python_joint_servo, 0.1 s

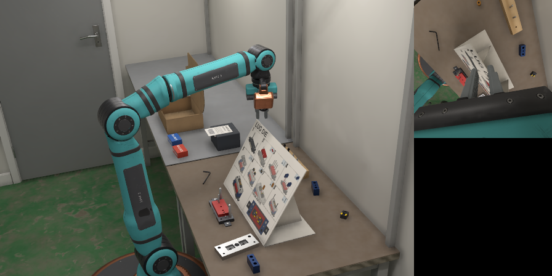R joints -27 -10 95 0 95 116, 491 214 306, 0 0 -100, 100 2 0, 20. Base. Camera 360 -1512 1108, -4 89 -46, 100 1 -6
arm.servo_j([-0.463, -0.181, 1.655, -0.004, 1.666, 2.018])
arm.gripper.move(0.020)
base.move(0.000, 0.000, 0.000)

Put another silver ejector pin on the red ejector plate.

arm.servo_j([-0.471, -0.073, 1.581, -0.001, 1.631, 2.026])
